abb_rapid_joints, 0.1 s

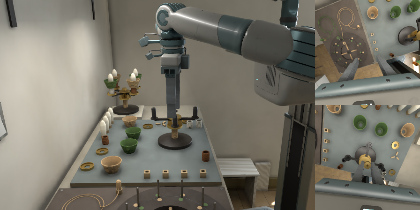R joints 108 23 -101 110 -76 81 -91, 532 -47 208, 0 0 -100, -8 -100 0, 25. L joints 105 49 -87 100 -78 102 -148, 594 301 294, 0 0 -100, -36 -93 0, 70. Torso joints 740. Base. Camera 760 1056 564, -15 -94 -31, -99 16 -3
T_ROB_R: MoveAbsJ [107.7,22.8,-101.0,109.5,-76.1,81.2,-91.0], vmax, fine, tool0;
T_ROB_R: g_MoveTo 25.3;
T_ROB_L: MoveAbsJ [105.0,48.9,-87.0,100.1,-77.7,102.1,-148.4], vmax, fine, tool0;
T_ROB_L: g_MoveTo 70.2;
Set_torso [740.3];
Set_base [0.0,0.0,0.0];

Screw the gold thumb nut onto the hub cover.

T_ROB_R: MoveAbsJ [105.9,21.3,-101.3,111.4,-78.2,80.0,-92.5], vmax, fine, tool0;
T_ROB_R: g_MoveTo 0.0;
T_ROB_L: MoveAbsJ [105.1,48.9,-87.0,100.1,-77.7,102.1,-148.4], vmax, fine, tool0;
